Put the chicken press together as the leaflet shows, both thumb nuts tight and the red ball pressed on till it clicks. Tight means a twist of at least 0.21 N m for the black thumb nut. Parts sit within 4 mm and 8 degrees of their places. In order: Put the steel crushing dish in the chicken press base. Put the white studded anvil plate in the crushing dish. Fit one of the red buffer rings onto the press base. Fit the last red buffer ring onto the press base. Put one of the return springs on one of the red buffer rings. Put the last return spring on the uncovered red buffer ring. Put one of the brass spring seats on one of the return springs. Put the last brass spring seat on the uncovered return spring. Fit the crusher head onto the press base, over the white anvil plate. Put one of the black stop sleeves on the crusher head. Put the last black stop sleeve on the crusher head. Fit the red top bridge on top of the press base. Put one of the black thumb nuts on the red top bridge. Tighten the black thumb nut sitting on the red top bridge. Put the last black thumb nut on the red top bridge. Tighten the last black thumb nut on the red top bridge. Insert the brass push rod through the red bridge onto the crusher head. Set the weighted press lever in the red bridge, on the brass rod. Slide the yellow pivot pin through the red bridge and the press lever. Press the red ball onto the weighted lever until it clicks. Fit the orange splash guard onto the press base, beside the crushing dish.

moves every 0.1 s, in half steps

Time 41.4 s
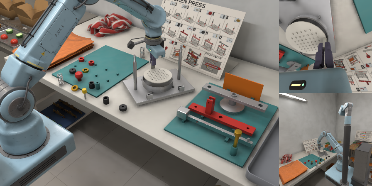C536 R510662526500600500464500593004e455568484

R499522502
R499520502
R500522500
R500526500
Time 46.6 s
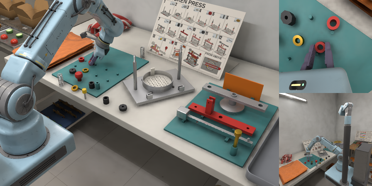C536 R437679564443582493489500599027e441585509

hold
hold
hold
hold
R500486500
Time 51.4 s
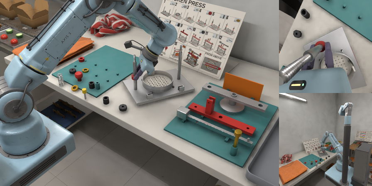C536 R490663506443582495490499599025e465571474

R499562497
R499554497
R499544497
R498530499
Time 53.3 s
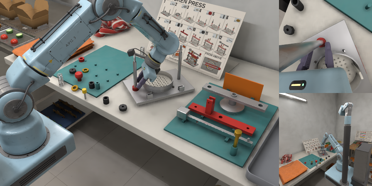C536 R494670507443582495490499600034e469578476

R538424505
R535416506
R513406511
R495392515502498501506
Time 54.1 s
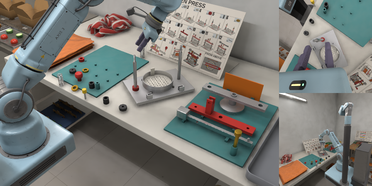C536 R493632514444583494488499599040e460564471

R431500560499492502500
R414524572500492500500
R411540575500492500500
R414550574500492500500
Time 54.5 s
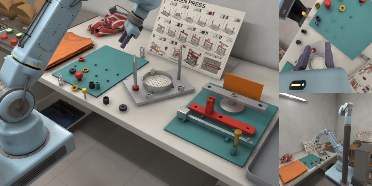C536 R474638529444582490481499598040e452563479

R416556573500492500500
R414556572500490500500
R414554572500490500500
R414556574500492500500
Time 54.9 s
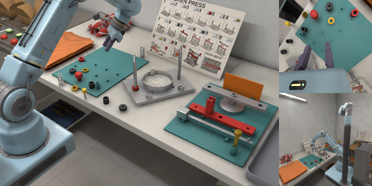C536 R455650546445582486474499597040e446568491

R414554572500492500500
R414554572500492500500
R414556574500492500500
R417554571501492498500
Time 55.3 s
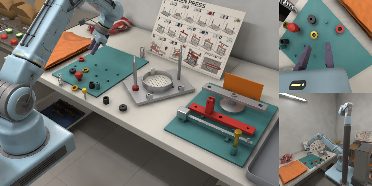C536 R436662562446582482468500595040e439577505

R422548565501492498500
R429544559500494500500
R452532541502496501500
R471520524
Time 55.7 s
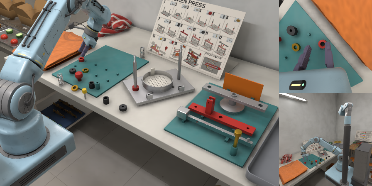C536 R423671573446582480464499593040e432587515

R488508512500498500500
hold
hold
hold
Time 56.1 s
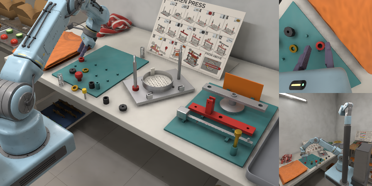C536 R422671574447582479464500593040e431589516

hold
hold
hold
R501510498
R502520496
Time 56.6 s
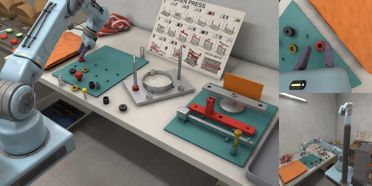C536 R422673573447582479464500593040e431589516

R501528498
R501530498
R503524495
R503512493
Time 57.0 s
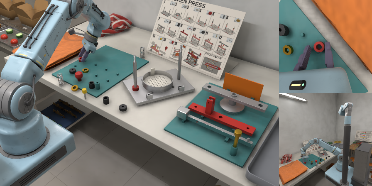C536 R422678573447582479464500593040e432592517

R503506495
hold
hold
R500500500502500501460
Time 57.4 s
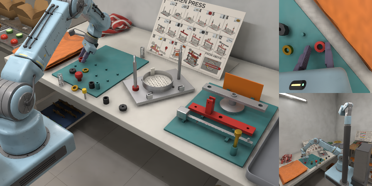C536 R423679572447582479464500593040e433592517

hold
hold
hold
hold
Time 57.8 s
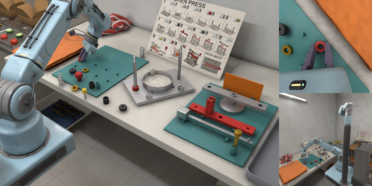C536 R423679572446582480464499593025e433592517

hold
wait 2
R500486500
R501472498
R510462494500496500500
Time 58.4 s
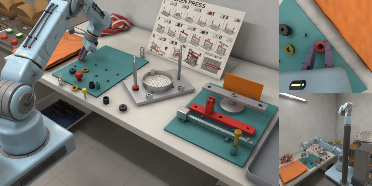C536 R423676572446582480464499593025e432590516

R523458489498490499500
R551458478498480499500
R576462466500468500500
R599464456499460502500
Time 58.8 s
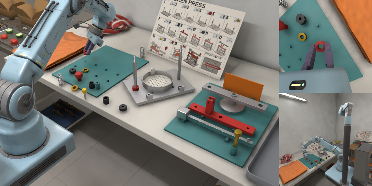C536 R431668568450582474453499588025e436587513

R605462453499456502500
R608460450500454500500
R611458449498454499500
R610460451498454499500
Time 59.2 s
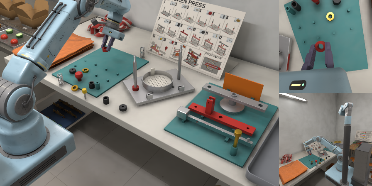C536 R457658556463582457424499565025e445588509

R609462452499454502500
R609460452499454502500
R609460452498456499500
R612458452498454499500
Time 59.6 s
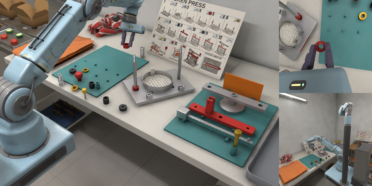C536 R478650547477582448408499540025e451589505

R611458453500454500500
R611460453500454500500
R614460452500454500500
R613460454500454500500
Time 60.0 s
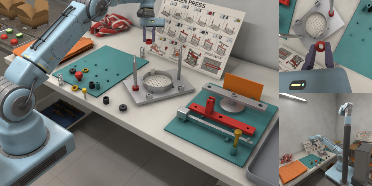C536 R506640535498582443400499502025e456589501

R609462457500454500500
R601468460501458498500
R590478465501464498500
R565490476500472500500
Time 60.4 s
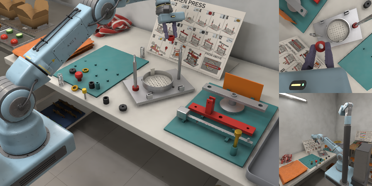C536 R528633526516582446404500472025e463590496

R540502486500482500500
R518504495
hold
R502502501500498500500
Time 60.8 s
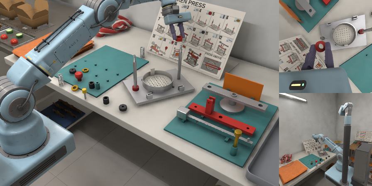C536 R533633524520582447406500465025e465591495

hold
R500500500
hold
hold
hold
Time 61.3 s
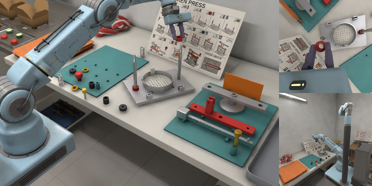C536 R533633524520582447407500464025e465591495

R504502487
R508504475
R508510473
R506518483e509488480
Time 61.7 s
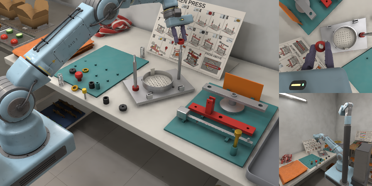C536 R535635520520582447407500464025e465587492

R502526492
R502530496
R500532500
R500530500
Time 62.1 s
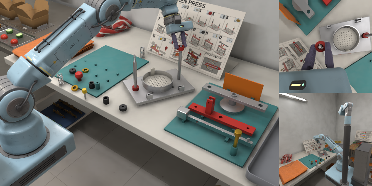C536 R535641519520582447407500464025e467588490

R500526500
R500526500
R500530500
R500538500
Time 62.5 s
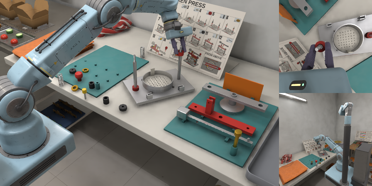C536 R535647519520582447407500464025e468589490

R500550500
R498562499
R498564499
R498562499
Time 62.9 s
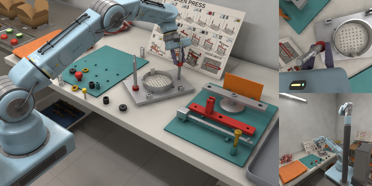C536 R535661519521582447407500464025e470593491

R498564499
R498562499
R498554499
R498546499
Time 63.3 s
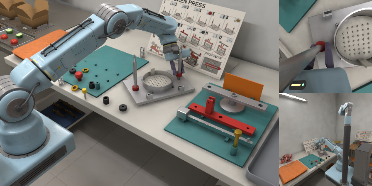C536 R535673519521582447407500464025e472600492

R498530499
R498518499
hold
R498504499500500500500
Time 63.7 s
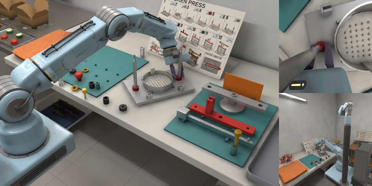C536 R535677519521582447407501464025e473602493

hold
hold
R498500499500500500515
R498500499500500500508
hold
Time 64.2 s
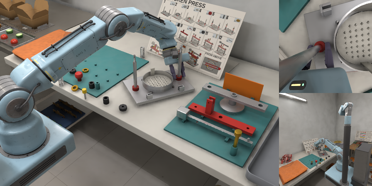C536 R535677519521582447407501464033e473602493

hold
hold
hold
R497490505
R492476512
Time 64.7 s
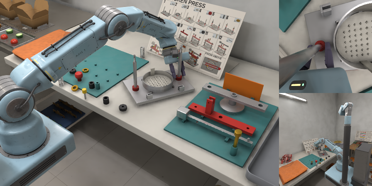C536 R534675520521582447407501464033e472601493

R487454523e491486505
R485434535
R483430541
R477442544500496500500
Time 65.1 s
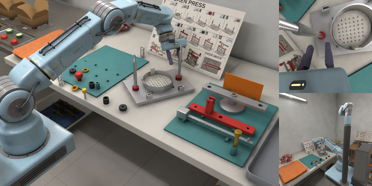C536 R531662528521582447407501464033e468598495

R463470558500486500500
R446492576500478500500
R433508590500470500500
R426512600500466500500
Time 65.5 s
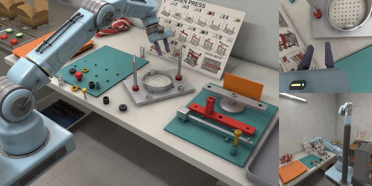C536 R518660545531582452415501447033e460597503

R424510603498466499500
R420512608498466499500
R427512598500468500500
R437510585500472500500
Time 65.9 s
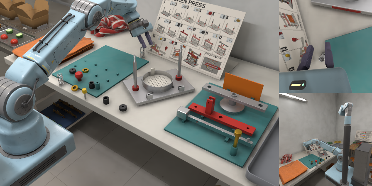C536 R503662565541582460429501429033e448602514

R455508563500480500500
R470506539500488500500
R488502516500494500500
hold
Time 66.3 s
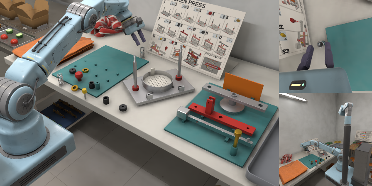C536 R496663575545582464437501422033e442607519

hold
hold
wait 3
R504512502
R505526504502498501500
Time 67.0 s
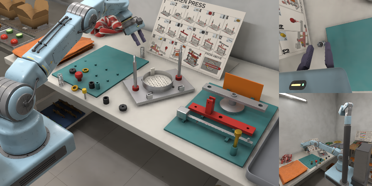C536 R496664575545582464437501422033e442608519

R505536504
R503538504
R501538503e508524502
R499534502e509520500
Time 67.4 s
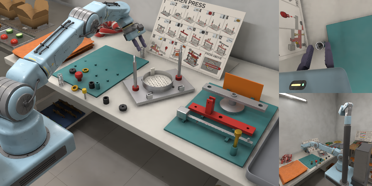C536 R497673575545582465438501422033e444613520

R503524504
R504516506
R503508504
R502502501
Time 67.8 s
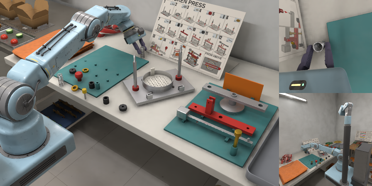C536 R497676576545582465438501422033e444617520

hold
hold
R500500500500500500467
hold
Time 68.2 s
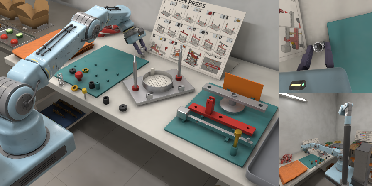C536 R498676576545582465438501422033e444617520

hold
hold
hold
hold
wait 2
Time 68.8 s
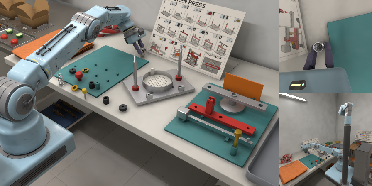C536 R498676576545582465438501422022e444617520

R500486500
R499470497
R497456488
R497450474
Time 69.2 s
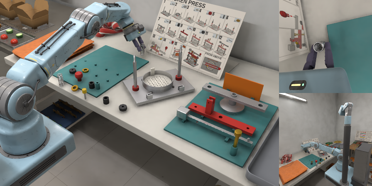C536 R497671575545582465438501422022e444612519

R494450457
R490454442
R486452431
R485444415500502500500
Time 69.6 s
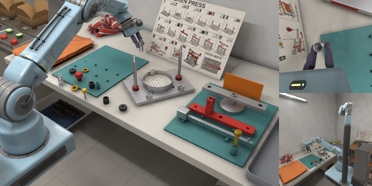C536 R495660563546582465438501421022e445590509

R484436404
R483432401e496396416
R482432398
R481430396
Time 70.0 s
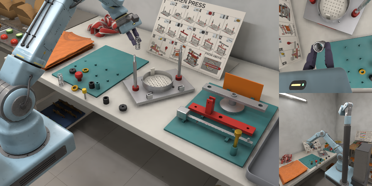C536 R492646541546582465438502422022e444566491

R480432397
R482432398
R484432399
R483442405
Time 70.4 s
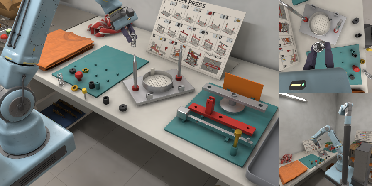C536 R488631519546582465438502422022e435549472

R486458418
R490480442
R494494462
R499502484
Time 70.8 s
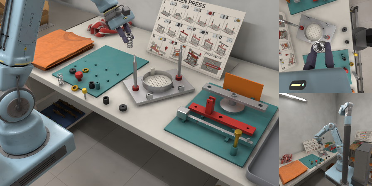C536 R485625505546582465438501422022e429542461

hold
R500500500
hold
hold
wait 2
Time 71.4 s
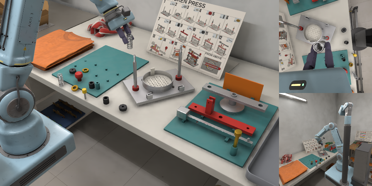C536 R485626504546582465438501422022e429542461

R510506494
R520514485497500501500
R521522484
R514528489
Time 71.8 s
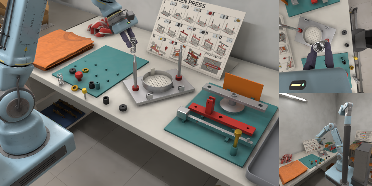C536 R488628502545582464437500422022e431543461

R507530495
R503532499
R500530500
R500530500
